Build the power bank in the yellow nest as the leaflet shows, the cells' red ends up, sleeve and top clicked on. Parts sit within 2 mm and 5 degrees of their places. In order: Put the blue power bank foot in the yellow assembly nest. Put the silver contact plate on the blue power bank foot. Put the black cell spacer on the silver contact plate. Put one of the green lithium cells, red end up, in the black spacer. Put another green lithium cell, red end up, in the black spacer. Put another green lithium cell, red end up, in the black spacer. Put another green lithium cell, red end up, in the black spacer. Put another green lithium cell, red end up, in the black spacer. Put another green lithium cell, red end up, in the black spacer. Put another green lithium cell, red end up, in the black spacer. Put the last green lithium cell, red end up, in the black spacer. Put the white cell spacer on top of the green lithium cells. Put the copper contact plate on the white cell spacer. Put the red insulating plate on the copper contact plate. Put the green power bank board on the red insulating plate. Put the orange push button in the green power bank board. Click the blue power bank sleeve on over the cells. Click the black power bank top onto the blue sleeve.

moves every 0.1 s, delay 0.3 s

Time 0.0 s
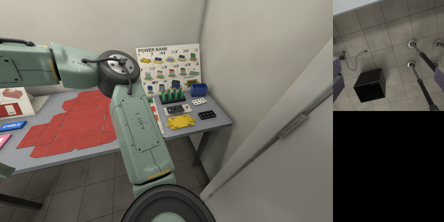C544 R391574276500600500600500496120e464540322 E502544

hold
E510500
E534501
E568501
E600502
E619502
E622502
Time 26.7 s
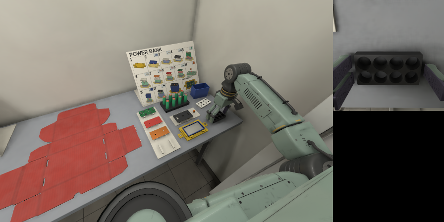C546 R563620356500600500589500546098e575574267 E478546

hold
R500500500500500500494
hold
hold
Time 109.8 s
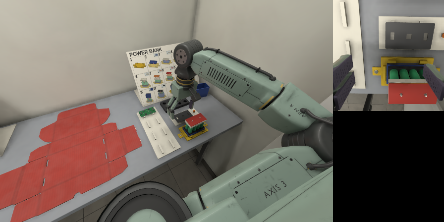C546 R510599345500600499589500546096e568554278 E478546

R454515522e472501539
R455515521e471504537
R460514518e472505532
R466512516501501500500e476504525
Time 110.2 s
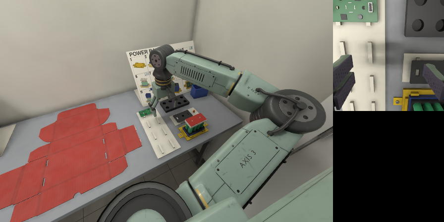C546 R490606355500600499589500545096e558553296 E478546

R478511511e484504516
R487511507e491506510
R495507503e497504504
Re500501500
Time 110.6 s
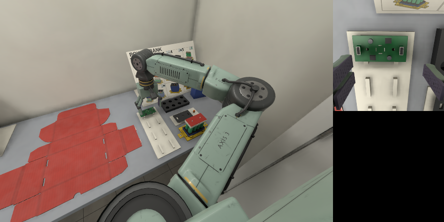C546 R473612363500600500589500545096e546555311 E478546

hold
hold
R500507500
R500513500
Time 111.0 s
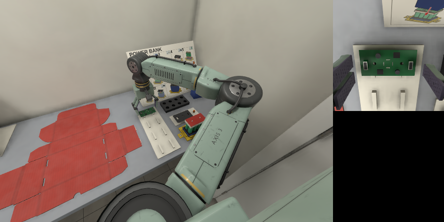C546 R469615365500600500590500545096e543556313 E478546

R500512500
R500508500
hold
hold
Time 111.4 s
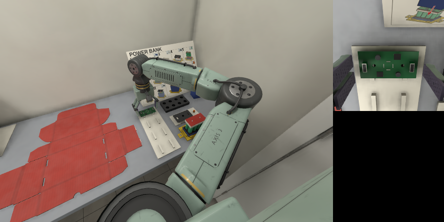C546 R469617365500600500590500545096e543557314 E478546

hold
R500500500500499500488
hold
hold
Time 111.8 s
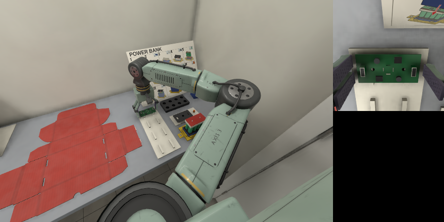C546 R469619365500600500589500545096e544558314 E478546

hold
hold
hold
R500500500500500500495
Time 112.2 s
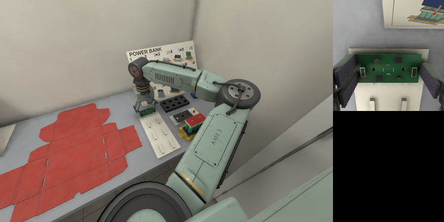C546 R469619365500600500589500545087e544558314 E478546

hold
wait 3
R501492500
R504484498
R515482492e511489487
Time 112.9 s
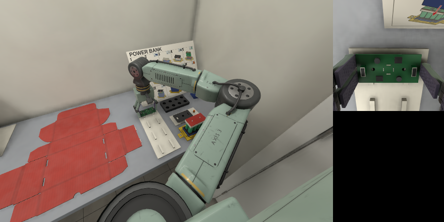C546 R469619365500600500589500545087e544558314 E478546

R528483487e521489477
R537483483e528493470
R541483481e529496467
R543484480e528496464
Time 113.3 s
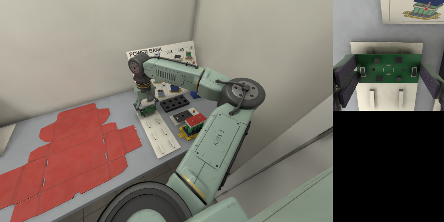C546 R472614363500600500589500546087e546556311 E478546

R543484480e525496463
R543484480e523497462
R542484480e520499463
R543484480e519500462
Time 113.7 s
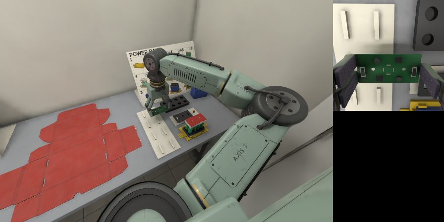C546 R489607355500600501589500546087e558554297 E478546

R542484480e516501463
R542486480e514503464
R540490481e512504465
R535498484e510505469
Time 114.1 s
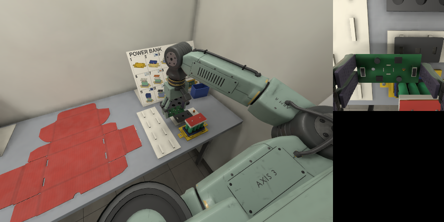C546 R507600346500600501589500546087e567553280 E478546

R528506487
R517510492
R508511497
R502507499
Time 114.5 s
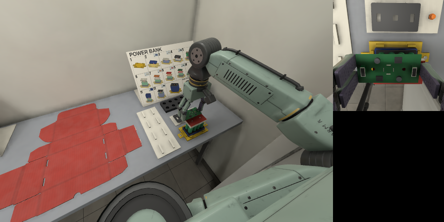C546 R524596338500600501589500545087e573555264 E478546

hold
hold
hold
R500501501499500500500
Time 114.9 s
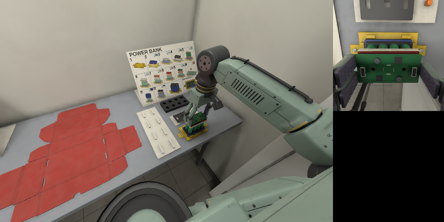C546 R529600336500600500589500545087e574558260 E478546

R500502501
R500504501
R500504500
hold
hold
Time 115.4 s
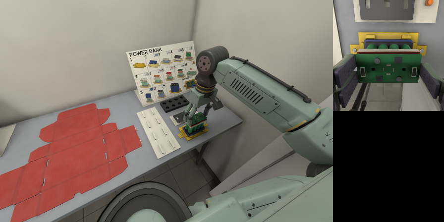C546 R529600336500600499589500545087e574558261 E478546

hold
R500500500500500500510
R500500500500500500506
hold
hold
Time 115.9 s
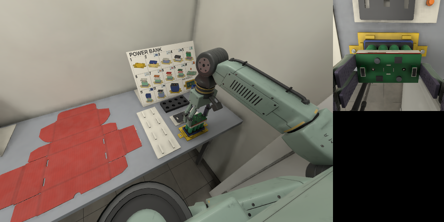C546 R529602336500600499589500545087e574559261 E478546

hold
hold
R500489500500500500460
R500478502500500500460
R502477514500500500460e494486511
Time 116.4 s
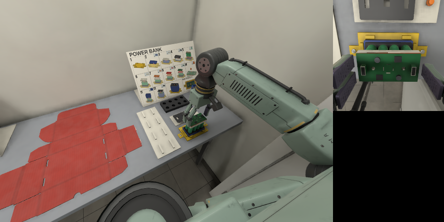C546 R529602336500600499589500545093e574559261 E478546

R504484526500500500460e492488521
R505499537500500500460e492497529
R506511544501500500460e491504534
R506523542501500500460e493510530
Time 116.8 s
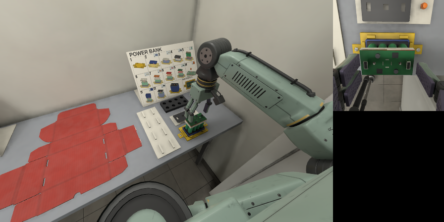C546 R529594339500600500589500545075e573555263 E478546

R505530536e494513526
R504532528
R503530522501501500500
R502524515
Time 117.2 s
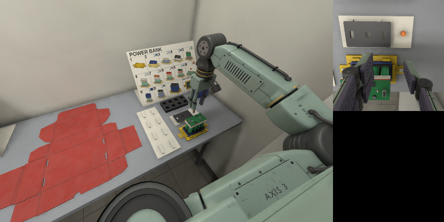C546 R531596353500600499589501545044e570556276 E478546

R502517509
R501508504
hold
hold
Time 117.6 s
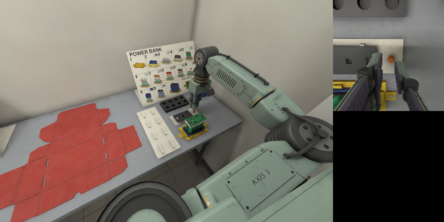C546 R533610365499600499589501545017e568563283 E478546

hold
R501506499
R501511498
R500511498
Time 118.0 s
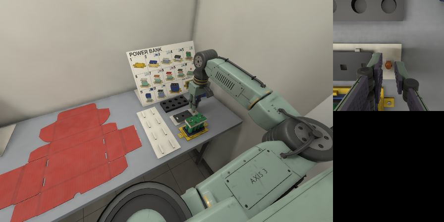C546 R533612366499600500589500545017e568564284 E478546

R500507499
R501503500
hold
R500500500
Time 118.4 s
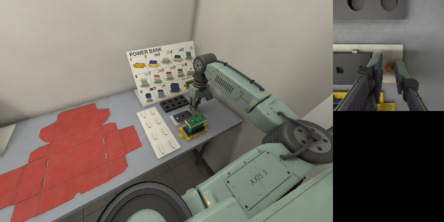C546 R533616366500600500589500545017e569566283 E478546

R500500500500500500490
Re499497501
hold
hold
hold
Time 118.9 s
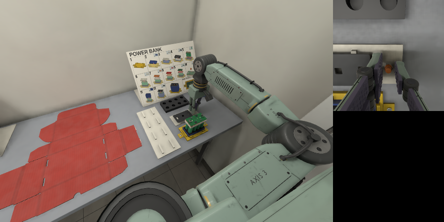C546 R534617366500600500589500545017e569567283 E478546

hold
hold
hold
R500500500500500500510
hold
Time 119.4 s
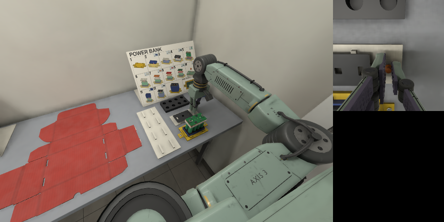C546 R534616366500600500589500545008e569566283 E478546

hold
hold
hold
hold
hold
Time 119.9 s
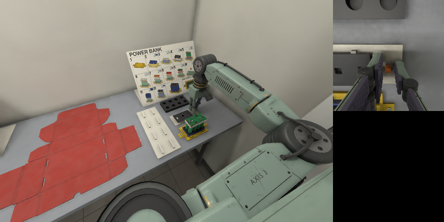C546 R534616366500600500589500545016e569566283 E478546

hold
R500494500
R500487500
R500484500
R500485500
R500491500
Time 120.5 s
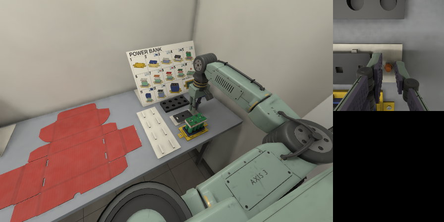C546 R534615366500600500589500545018e569565283 E478546

hold
hold
hold
R499506501
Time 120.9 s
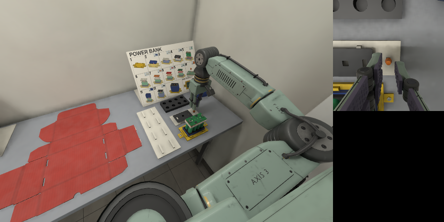C546 R534610366500600500589500545018e568563284 E478546

R499512502e500502501
R499514502
R500511500
R500509500
R500506500
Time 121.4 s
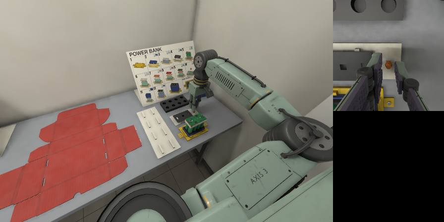C546 R533613366500600500589500545018e568564284 E478546

hold
hold
R500500500500500500490
hold
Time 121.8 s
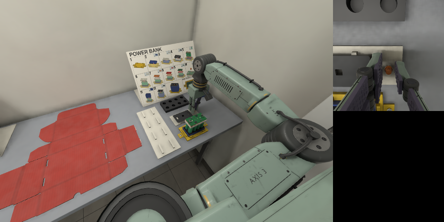C546 R533616366500600500589500545018e569566284 E478546

hold
hold
hold
hold
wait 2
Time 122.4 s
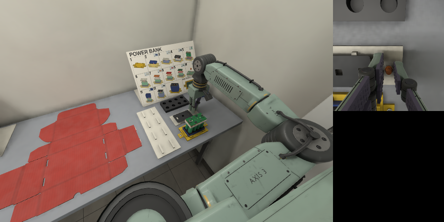C546 R533616366500600500589500545011e569566284 E478546

R501500500500500500497
hold
R500500500
hold
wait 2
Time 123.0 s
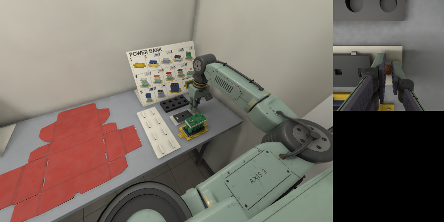C546 R533616366500600500589500545008e569566284 E478546

hold
R500492498
R499482495
R498472488
R497465480e502480485
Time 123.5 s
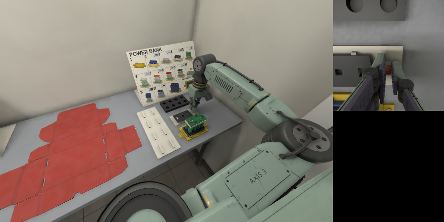C546 R533616366500600500589500545007e569566284 E478546

R495461473e503478480
R494462469e503481478
R493471465e504486476
R493480461e506491472
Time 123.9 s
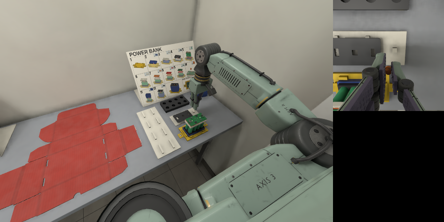C546 R532603360500600500589500545007e569560280 E478546

R494494463e507498473
R494507469e507504477
R496513482
R499513493
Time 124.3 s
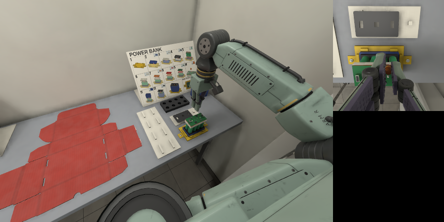C546 R529592344500600501589500545007e571554269 E478546

R500509498
hold
hold
hold
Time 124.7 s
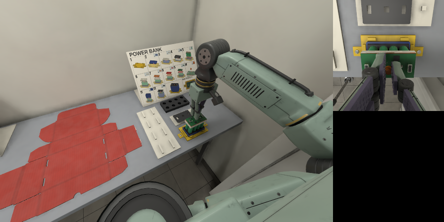C546 R528597338500600500589500545007e573556262 E478546

R500501501
R500502501
R500504500
R500505500
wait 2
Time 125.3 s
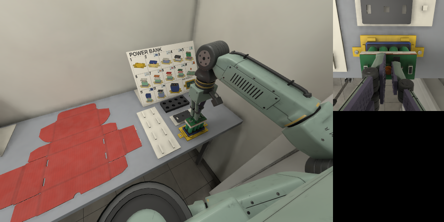C546 R528598338500600500589500545007e573557262 E478546

hold
R499501500500500500507
hold
hold
hold
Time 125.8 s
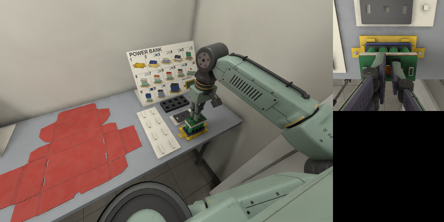C546 R528599338500600500589500545007e574558262 E478546

hold
hold
R501490502500500500540
R502481506500500500540
R506483519500501500540e494489513
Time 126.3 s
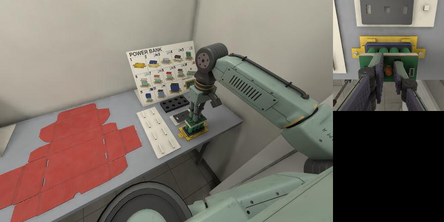C546 R528599338500600500589500545014e574558263 E478546

R510490533500502500540e492491522
R513498542500503500540e491497529
R514503545500503500540e489500533
R514505547501504499540e488502533
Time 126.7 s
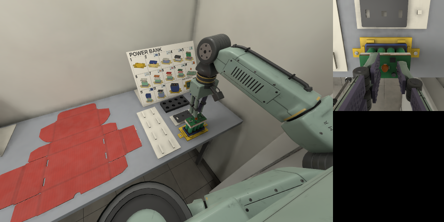C546 R529593342500600500590500544029e572555266 E478546

R514506548501504499540e486503534
R514506548501503499540e484503535
R515506549501503500533e481503536
R515506549501503500500
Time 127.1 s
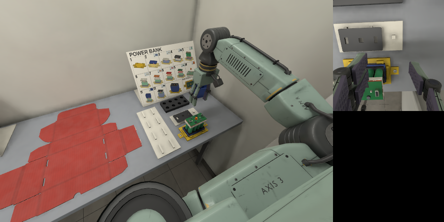C546 R535593361499600499592501540064e567554279 E478546

R515506549501503499500
R514505548501503499500
R514506546501503499500
R512508539502503499500
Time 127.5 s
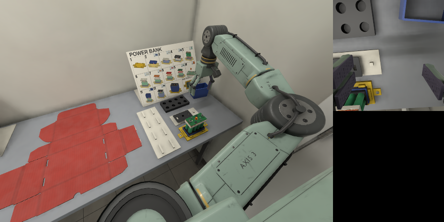C546 R541595381499600499593502536099e559555296 E478546

R510511532502503498500
R506514519
R502514508
R502509503
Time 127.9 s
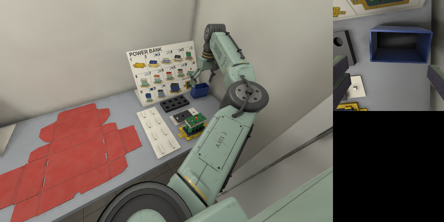C546 R547598400499600499595502531106e545558313 E478546

R501503501500500500500
hold
hold
R500506500e503499496
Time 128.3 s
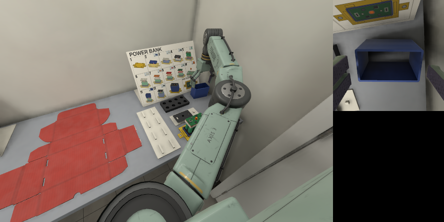C546 R549603405500600500595500530106e540561317 E478546

R500512500
R500514500
R500512500
R500509500
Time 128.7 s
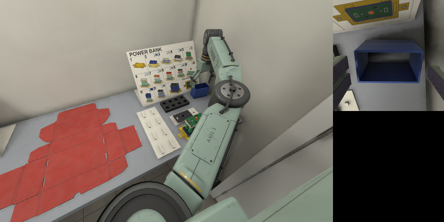C546 R549603405500600500595500530106e540561317 E478546

R500505500
R500503500
hold
hold
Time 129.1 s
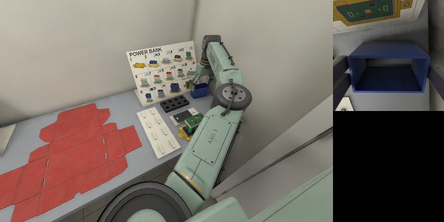C546 R549609405500600500595500530106e542563316 E478546

R500499500500500500484
hold
R500500500
hold
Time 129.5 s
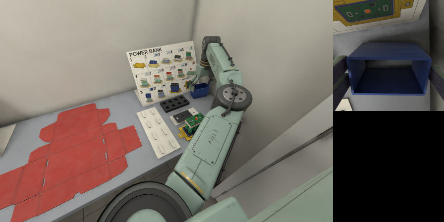C546 R549610405500600500595500530106e543564316 E478546

hold
hold
hold
R500501500500500500490
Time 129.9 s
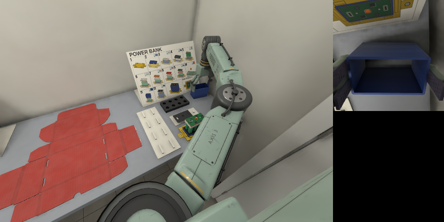C546 R549610405500600500595500530096e542564316 E478546

hold
hold
hold
hold
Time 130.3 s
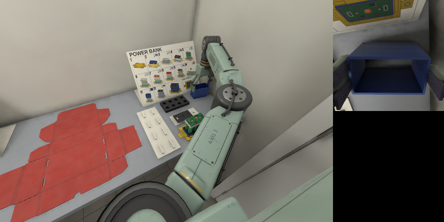C546 R549610405500600500595500530096e542564316 E478546

R500491500
R500481498
R496475487
R492477473500498500500
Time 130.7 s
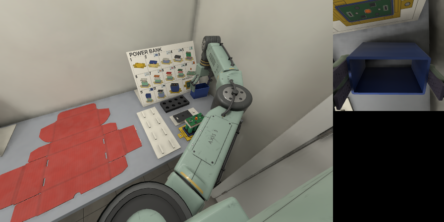C546 R549610405500600500595500530096e542564316 E478546

R490479460500497500500e535486463
R487481452500496501500e535486459
R486482449499496501500e530488458
R485482448499497501500e525489461
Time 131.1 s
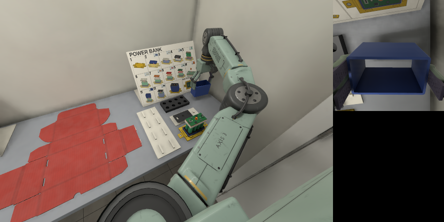C546 R546600398501600501595499532096e547560311 E478546

R485482448498497501500e521490462
R486482448498496501500e518492463
R486482449499496501500e515492463
R485482448499496501500e513492463
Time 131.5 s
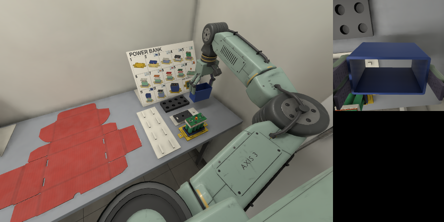C546 R540592376501600501593499536096e561554293 E478546

R485483448499496501500e511493465
R486486450499496501500e509495466
R487496455498497501500e508500470
R490507465498498501500e507504477
